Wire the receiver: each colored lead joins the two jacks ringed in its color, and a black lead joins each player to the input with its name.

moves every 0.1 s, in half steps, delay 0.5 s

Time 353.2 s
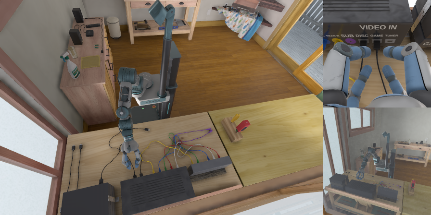C555 R469742306517564425421554529039t500471658i529500658m500529658r471500658e458657412

R502516491t500504501i497500501m500497501r504500501
R502512494t500505500r505500500
R502508497t500506500i495500500m500495500r506500500
Rt500503499i497500499m500497499r503500499
R501500498t500508496i489500495m500489495r511500495
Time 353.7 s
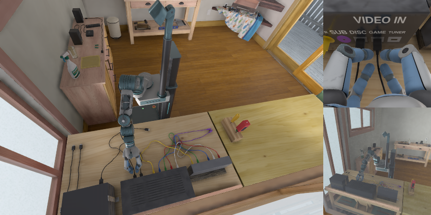C555 R471753300517566426421553529029t500476657i523500657m500523657r477500657e460664403

R501500496t500501500i498500500m500498500r501500500
R502498491r499500501
R504498488t500499501i499500500m500501501r500500501
R507496485t500505498i493500497m500494497r508500497
R508496483i493500497m500492496r509500496
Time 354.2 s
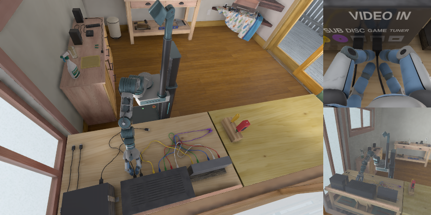C555 R471756299517566426421553529019t500481658i520500658m500519657r482500658e460666401

R509496482t500502499i496500498m500496498r505500497
R510494480t500500501i498500500m500500501r499500500
R511494478t500499501i500500501m500502501r498500501
R511494478m500502501r498500501
R513496477t500498501i501500501m500502501r498500501
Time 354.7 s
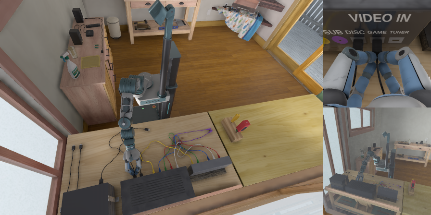C555 R471755298517566427421553530010t500486656i514500656m500515656r486500656e460667401

Ri502500501m500502501
Rt500497502m500502501r498500501
Rm500502501
R512496481t500496502i503500502m500502501r498500501
R508496486t500493502i507500502m500506501r494500501
R506498489t500489503i511500503m500509501r490500501
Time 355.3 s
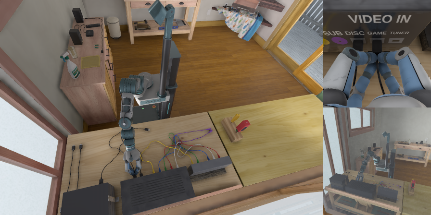C555 R472755298516567427421553531010t500486655i514500655m500515656r486500656e461667400

R505498494t500487502i512500502m500509500r489500500
R502500497t500486503i513500503r492500500
R502500497t500486504i514500504
R500494500t500486504i514500504
R500482507t500498501i515500505
R496466515t500501500i515500505
R493452525498500499500t500503499i501500500
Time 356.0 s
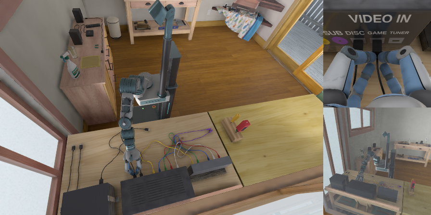C555 R472755298517566427421553530020t500484655i517500655m500523658r478500657e460667401

R489444532496500499500t500503499i495500499
R491444536
R493458530t500501500
R499480514
Ri499500500
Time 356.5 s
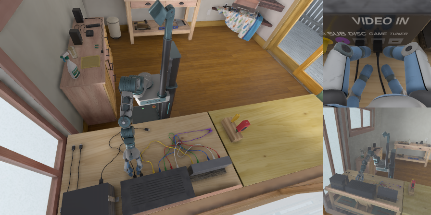C555 R471752300517566426421553529036t500471658i532500659m500526657r474500657e460664403

hold
hold
R514500521500490500500t500494500i506500500m500507500r494500500
R530502543500480500500t500492500i507500500m500508500r492500500
R541504564500472500500r493500500
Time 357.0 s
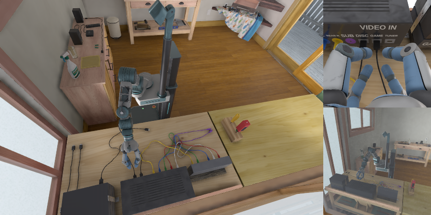C555 R469741307517564425421554528033t500473657i527500658m500526657r474500657e458656413

R549504575500466500500t500497500
R553506578501464498500
R553506578501462498500
R553506578501462498500
R555506580500462500500
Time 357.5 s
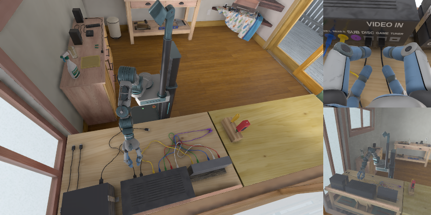C555 R472741311522564426419554523042t500469657i531500658m500530657r470500657e458655415

R555506580500462500500
R555506577503464500500
R544504564503470500500
R534504548500476500500
R517502528500486500500
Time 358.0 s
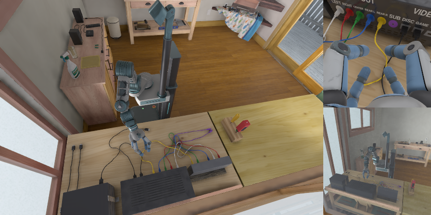C555 R488743333546564438416554494049t500466657i534500658m500534657r466500657e453651423

hold
R502500501
hold
hold
B504500500
